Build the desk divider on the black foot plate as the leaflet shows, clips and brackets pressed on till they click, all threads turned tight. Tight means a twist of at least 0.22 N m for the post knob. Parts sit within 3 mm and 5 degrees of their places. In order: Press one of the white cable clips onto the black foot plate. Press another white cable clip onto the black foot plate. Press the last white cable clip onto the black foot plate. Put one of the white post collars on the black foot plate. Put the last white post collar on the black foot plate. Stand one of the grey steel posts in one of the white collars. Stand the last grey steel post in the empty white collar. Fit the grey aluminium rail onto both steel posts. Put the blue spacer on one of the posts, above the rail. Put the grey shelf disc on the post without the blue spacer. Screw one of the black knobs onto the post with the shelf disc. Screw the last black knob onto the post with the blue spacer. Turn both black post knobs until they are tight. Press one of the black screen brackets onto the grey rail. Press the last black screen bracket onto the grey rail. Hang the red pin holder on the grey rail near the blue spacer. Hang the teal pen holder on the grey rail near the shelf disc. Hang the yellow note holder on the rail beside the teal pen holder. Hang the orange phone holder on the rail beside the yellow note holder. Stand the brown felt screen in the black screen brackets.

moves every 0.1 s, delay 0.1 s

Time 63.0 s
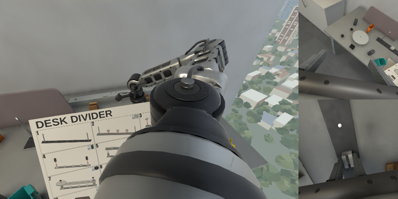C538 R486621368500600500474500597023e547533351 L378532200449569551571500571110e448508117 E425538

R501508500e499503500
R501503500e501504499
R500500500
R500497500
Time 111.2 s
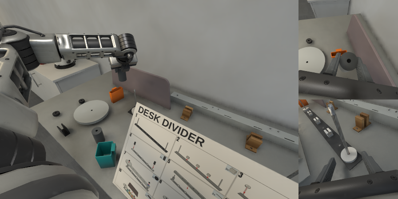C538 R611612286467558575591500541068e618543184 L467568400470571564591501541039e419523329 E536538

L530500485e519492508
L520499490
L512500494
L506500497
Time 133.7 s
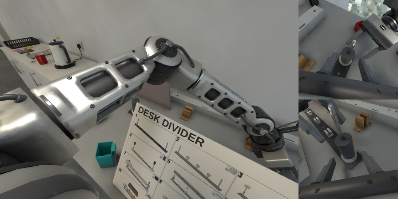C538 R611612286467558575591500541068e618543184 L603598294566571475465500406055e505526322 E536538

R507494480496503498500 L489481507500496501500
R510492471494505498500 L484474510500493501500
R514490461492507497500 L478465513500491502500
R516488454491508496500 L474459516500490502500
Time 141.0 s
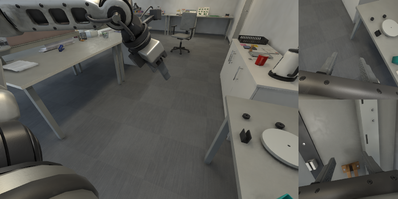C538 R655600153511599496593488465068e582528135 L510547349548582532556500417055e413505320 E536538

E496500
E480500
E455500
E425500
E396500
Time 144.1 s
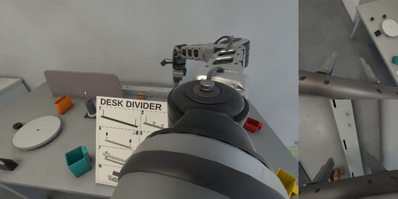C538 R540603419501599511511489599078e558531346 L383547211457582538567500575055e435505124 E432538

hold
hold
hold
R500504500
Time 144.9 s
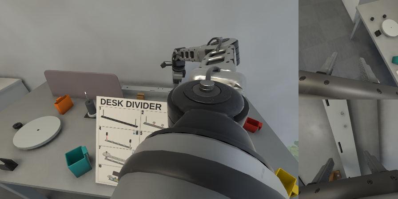C538 R540609422501599512511488599078e555532348 L383547211457582538567500575055e435505124 E432538

R500518502
R500517501
R500516502
R500513502
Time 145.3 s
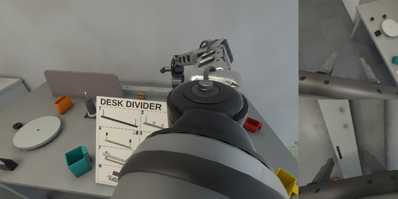C538 R540617423501599513511487599078e550533350 L383547211457582538567500575055e435505124 E432538

R500509501
R500505500
hold
hold
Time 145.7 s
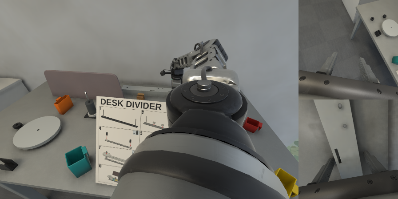C538 R540620423501599513511487599078e547534352 L383547211457582538566500575055e435505124 E432538

hold
R500500500500500500460
hold
hold
hold
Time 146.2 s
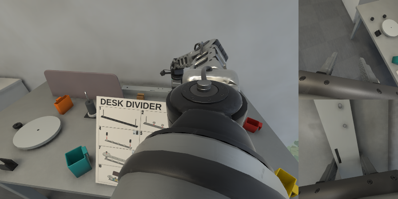C538 R540620423501599512511487599053e547534352 L383547211457582538566500575055e435505124 E432538

hold
hold
R500498500500500500500
R500494499499500500500
R499488497497500500500
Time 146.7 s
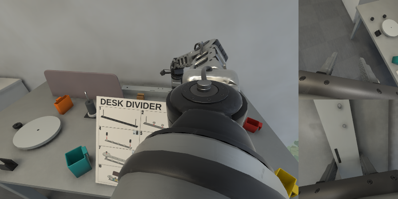C538 R540620423501599512511488599052e547534352 L383547211457582538566500575055e435505124 E432538

R499480494496500501500
R499474492495500501500
R499472491494500501500
R499474493495500501500
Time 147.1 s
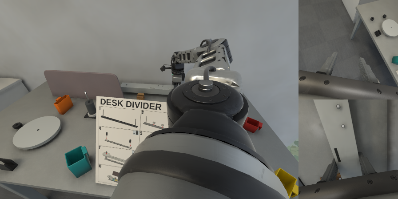C538 R540612420501600504511496599050e550533350 L383547211457582538566500575055e435505124 E432538

R499480495497501501500
R500488497498501501500
hold
hold
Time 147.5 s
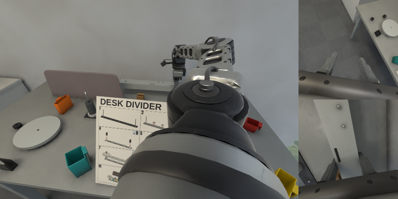C538 R540605418500600499512501599050e552532349 L383547211457582538566500575055e435505124 E432538

hold
hold
R500493500
R500486500
R500476500
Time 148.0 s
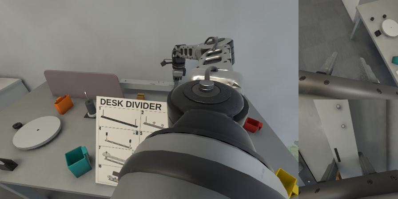C538 R540605418500600499512501599050e552532349 L383547211457582538566500575055e435505124 E432538

R500466499e509499496
R500456499e508500496
R498449498
R493447493
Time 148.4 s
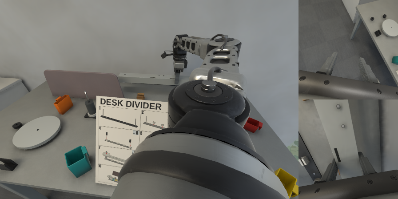C538 R540591418501600499512500599050e555531348 L383546211457582538566500575055e435505124 E432538

R488450486
R478460477
R471472468e516501490
R466485462e516504489
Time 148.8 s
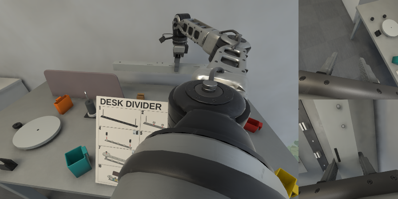C538 R535571412501600500513500599050e558529346 L383546211457582538566500575055e435505124 E432538

R464495460e514504490
R463502459
R463505459
R463508459
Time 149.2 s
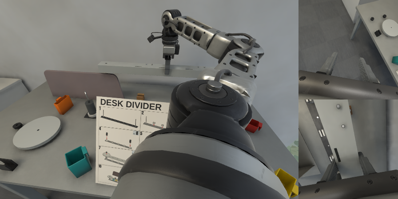C538 R520569396501600500513500599050e564531341 L383547211457582538566500575055e435505124 E432538

R465511461
R470512466e499503502
R475511473
R482508481
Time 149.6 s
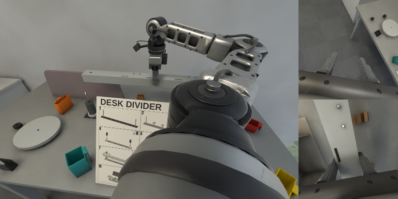C538 R506573380501600500513500599050e565531341 L383547211457582538566500575055e435505124 E432538

R489504488
R495501494
hold
hold
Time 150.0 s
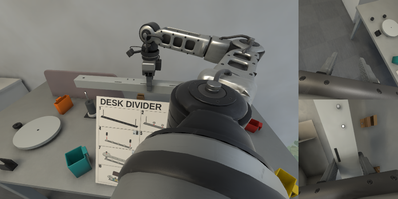C538 R501576374500600500512500599050e564531341 L383547211457582538566500575055e435505124 E432538

hold
R499498497
R499498494
R499498490
R498499487
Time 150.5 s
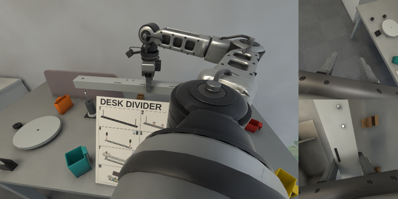C538 R500577373500600500512500599050e564531341 L383547211457582538566500575055e435505124 E432538

R498501490
R499503495500499500500
hold
hold
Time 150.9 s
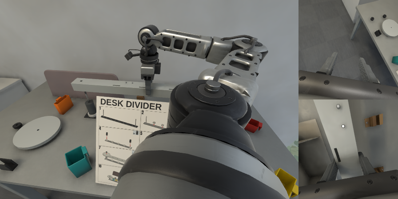C538 R500578369500600500512500599050e565530340 L383547211457582538566500575055e435505124 E432538

hold
R500500500
R500501500500501499500
hold
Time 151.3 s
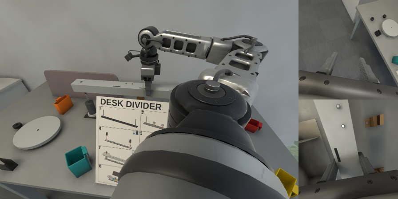C538 R500579369500600500511500599050e566530340 L383547211457582538566500575055e435505124 E432538

hold
R500498500501499500500
hold
R500498499500500500500
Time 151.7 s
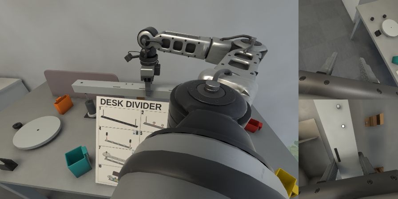C538 R500579369501600500512499599050e565530341 L383547211457582538566500575055e435505124 E432538

R500498499
R500500499
R501502499
R501504499
R500505500
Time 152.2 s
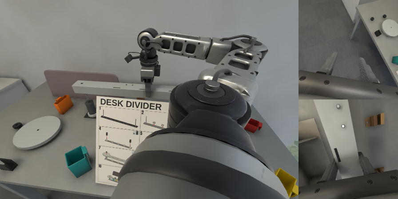C538 R500580369501600500512500599050e565530340 L383547211457582538566500575055e435505124 E432538

R500504500499500500500
R500503499
hold
hold
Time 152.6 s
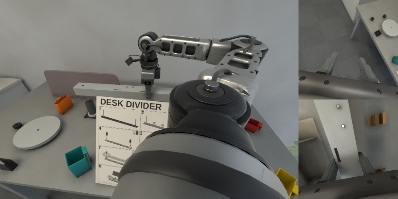C538 R500583369501600499512501599050e566530340 L383547211457582538566500575055e435505124 E432538

hold
hold
R500500500
R500503500
R500505500
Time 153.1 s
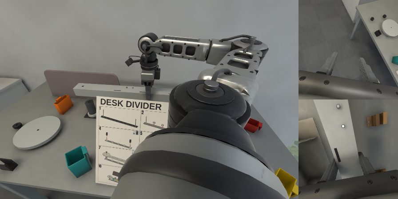C538 R500584369501600499512501599050e566530340 L383547211457582538566500575055e435505124 E432538

R500504499
Re501504500
hold
hold
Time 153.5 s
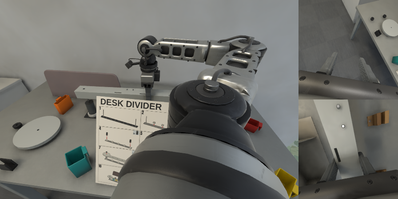C538 R500586369502600499512501599050e565530341 L383547211457582538566500575055e435505124 E432538

hold
R499497500
R499496501
hold
R500497501
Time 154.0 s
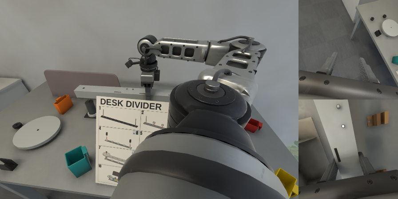C538 R500585369501600499512501599050e565531341 L383547211457582538566500575055e435505124 E432538

R500498500
R500498499
R500499498
hold
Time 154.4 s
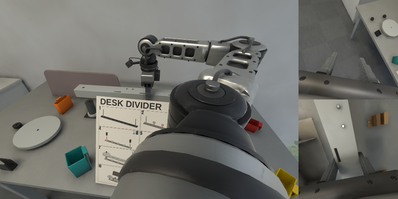C538 R500585369501600499512501599050e565531341 L383547211457582538566500575055e435505124 E432538

R500498498500501500500
R500498498
hold
R500498499
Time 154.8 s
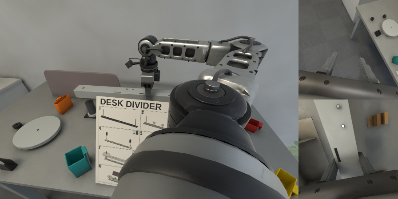C538 R500586369501600500512500599050e566531340 L383547211457582538566500575055e435505124 E432538

hold
R500499500500501501500
hold
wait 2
R500501499
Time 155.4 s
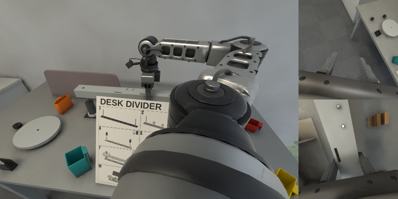C538 R500586369500600500512500599050e566531340 L383547211457582538566500575055e435505124 E432538

R500506499
R500510499
R500511500
R500511500
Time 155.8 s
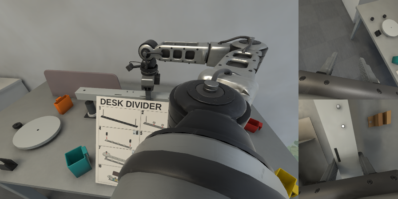C538 R500590369500600500512500599050e566530340 L383547211457582538566500575055e435505124 E432538

R500510499
R500510499
R500509500
R500507500
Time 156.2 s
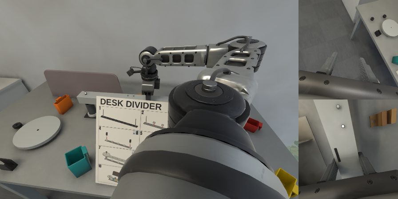C538 R500595369500600500512500599050e565530341 L383547211457582538566500575055e435505124 E432538

R500504500
R500501499
hold
hold
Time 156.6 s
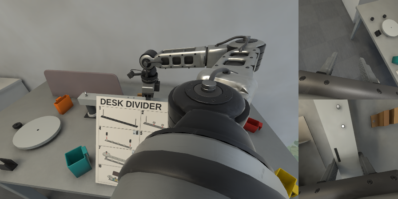C538 R500598369499600500512500599050e565530341 L383547211457582538566500575055e435505124 E432538

hold
hold
R500500499500500499514
hold
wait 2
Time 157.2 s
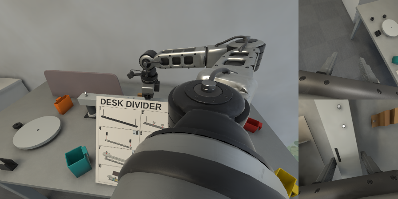C538 R500598369500600500512500599064e565530341 L383547211457582538566500575055e435505124 E432538

R501499500
R501495500
R500489500
R500480500
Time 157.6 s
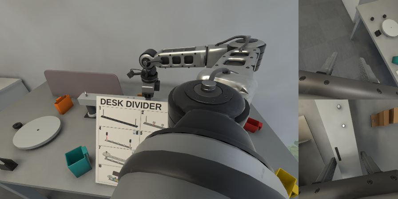C538 R500596369500600500512500599064e565530341 L383547211457582538566500575055e435505124 E432538

R500474500e502504499
R500477500
R500484500
R500493500
